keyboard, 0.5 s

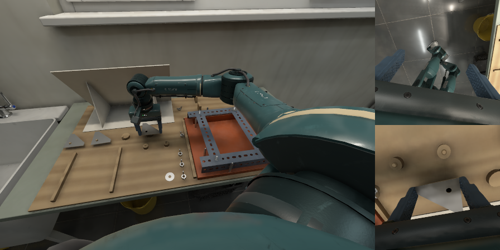R -156 436 430, 0 100 0, -99 0 -15, 75. L -441 198 -119, 0 100 1, 22 -1 98, 110. Base. Head -39 43. Camera 487, 0 68 73, 100 0 0

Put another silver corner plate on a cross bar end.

R> d77 r49 w21 e26 x10
